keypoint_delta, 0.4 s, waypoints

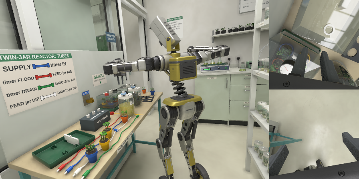R 559 160 1583, -3 91 42, 100 0 7, 110. L -159 220 1394, 0 100 2, 100 0 -6, 26. Base. Camera 408, -2 21 98, 99 10 0

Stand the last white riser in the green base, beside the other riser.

R500499498500501500500500503 L500500498499500501499499500 B556499479
